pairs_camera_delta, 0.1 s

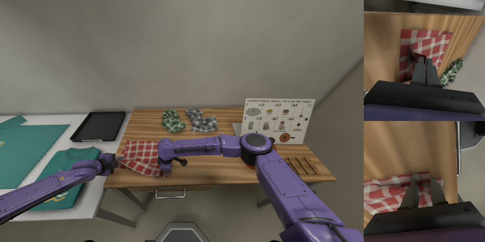R -83 268 676, -8 70 71, -7 70 -71, 28. L -338 213 669, 18 9 98, 5 -100 8, 7. Base. Head 0 45. Camera 1543, 0 -71 -71

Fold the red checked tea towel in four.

R: position x=+1 y=-7 z=-8 grip=+19 | L: position x=+0 y=+0 z=+0 rotation rx=-0.1 ry=+0.0 rz=+0.0 grip=-7 | base forward=+0 left=+0 turn_left=+0.0 | head pan=+0.1 tilt=+0.0
